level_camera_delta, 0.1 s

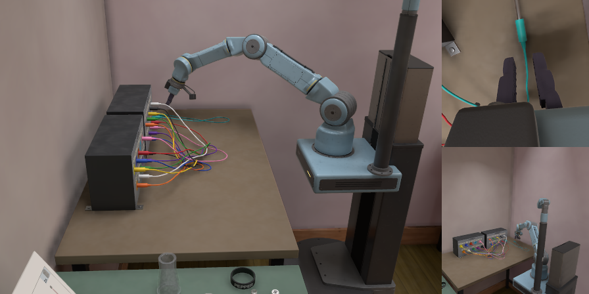R -227 673 1896, -42 91 6, 15 0 99, 20. Base. Camera 748, 1 43 90, 100 -1 0

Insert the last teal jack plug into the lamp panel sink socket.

R497506500500500500500 B500500500
